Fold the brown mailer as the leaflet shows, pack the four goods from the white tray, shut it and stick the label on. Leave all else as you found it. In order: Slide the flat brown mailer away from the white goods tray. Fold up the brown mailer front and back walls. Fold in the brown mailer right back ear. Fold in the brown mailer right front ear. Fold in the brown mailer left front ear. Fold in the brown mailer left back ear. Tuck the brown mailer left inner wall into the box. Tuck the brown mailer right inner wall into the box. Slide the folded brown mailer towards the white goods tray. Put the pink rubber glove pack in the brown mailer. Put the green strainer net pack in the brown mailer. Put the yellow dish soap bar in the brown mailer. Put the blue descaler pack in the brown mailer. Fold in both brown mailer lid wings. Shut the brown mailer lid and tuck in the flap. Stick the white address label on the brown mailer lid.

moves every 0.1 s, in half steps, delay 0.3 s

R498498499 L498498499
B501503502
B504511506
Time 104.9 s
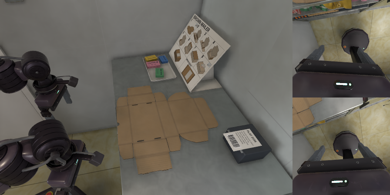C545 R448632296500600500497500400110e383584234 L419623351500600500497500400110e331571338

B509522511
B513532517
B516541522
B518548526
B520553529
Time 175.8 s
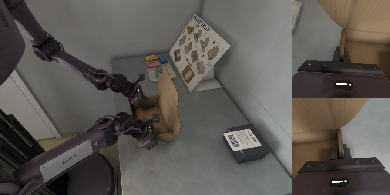C545 R515660345565575514520501402026e421592274 L502660398565575513520499402026e386594421

hold
hold
R501530498
hold
hold
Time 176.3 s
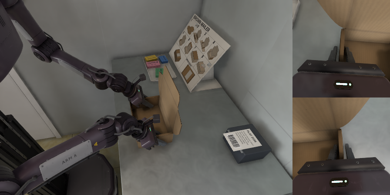C545 R514661345564576514521501402026e422592275 L502661398564576512520499402026e387594421

R501520498 L499520502
R501508498 L499508502
R499490497 L499488502
R495468497501500494504 L495466501504500493505
R477446491501496494500 L478440501502508492500e472488535
R456436483500488496511 L460428501500518496513
R456432476500470496500 L456426511500536496500
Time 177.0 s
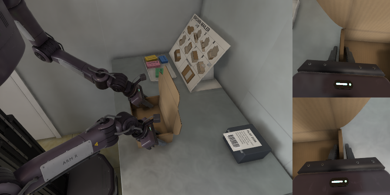C545 R515658345564575514521501402026e421592273 L502658398564576512519500402026e385595422

R471434466500456496507 L465430523500552496519
R487442460500448496500e493456419 L474444536499558497500
R495454457501442498506e511448423 L480458542499558497507
R500464453503440499500 L485468545499558497500
R504470451503442499505 L485474549498558499505
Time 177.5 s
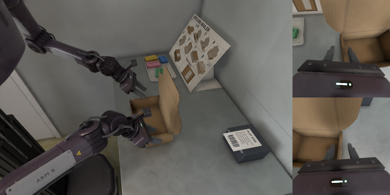C545 R506641339561573531545500411044e414584253 L493640401568573492488500401045e371588437

R504474454503444499500 L483480555497550501500
R505474456502444501504 L486484562498540503504
R507472465502444501500 L491490574499524509500
R513470475502446501500 L498500590502506515500
R514468488502448504500 L504514603506482522500
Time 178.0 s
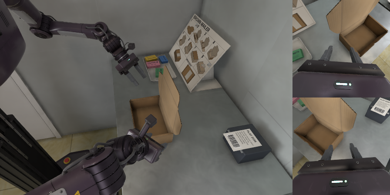C545 R507632326534571561587500451059e423571239 L489632416555572458439499421061e376577453

R517466499501448505500 L508522612508462526503
R518464509501450505500e605466551 L507528616509454528500
R519464516500454504504e607452555 L507528616510450529500
R516470512500462504500e590450552 L508528615511448528500
R510478506500472504500e567458547 L506528615511448528503
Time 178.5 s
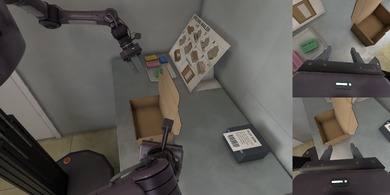C545 R511624323502570571600503494059e445563246 L490636441546583468453493412064e385572459

R503488502499486502500e536476529 L504528614510450529500
R497494501498496499497 L504524610511452528500
L502518587510460522500
L501512561507470516500
R498500499500500500507 L499506530504484509500
